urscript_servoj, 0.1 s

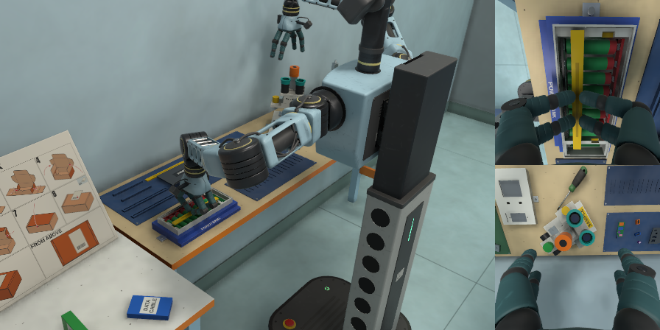R joints 123 45 -106 82 -68 101 126, 511 -255 317, 0 0 -100, 0 100 0, 112, tips 19 -66 131, 19 66 131, -19 66 131, -19 -66 131. L joints 84 101 -106 127 -103 72 28, 313 402 35, 0 0 -100, 100 1 0, 3, tips 18 9 109, 19 -10 109, -19 -10 109, -19 10 109. Torso joints 635. Base. Camera -564 1216 901, 56 -66 -51, -75 -66 3
servoj([2.1461, 0.7797, -1.8500, 1.4270, -1.1891, 1.7602, 2.1977]) # right
rq_move(0) # right
set_thumb([0.019, -0.066, 0.131]) # right
set_index([0.019, 0.066, 0.131]) # right
set_middle([-0.019, 0.066, 0.131]) # right
set_ring([-0.019, -0.066, 0.131]) # right
servoj([1.4678, 1.7656, -1.8478, 2.2161, -1.7924, 1.2573, 0.4912]) # left
rq_move(247) # left
set_thumb([0.018, 0.009, 0.109]) # left
set_index([0.019, -0.010, 0.109]) # left
set_middle([-0.019, -0.010, 0.109]) # left
set_ring([-0.019, 0.010, 0.109]) # left
set_torso([0.635])
set_base([0.000, 0.000, 0.0000])

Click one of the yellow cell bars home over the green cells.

servoj([2.1473, 0.7812, -1.8504, 1.4297, -1.1894, 1.7601, 2.1989]) # right
servoj([1.4629, 1.7582, -1.8577, 2.2065, -1.7947, 1.2466, 0.4899]) # left
rq_move(255) # left
set_thumb([0.018, 0.004, 0.105]) # left
set_index([0.019, -0.002, 0.103]) # left
set_middle([-0.019, -0.002, 0.104]) # left
set_ring([-0.019, 0.002, 0.103]) # left
set_base([0.000, 0.000, -0.0002])
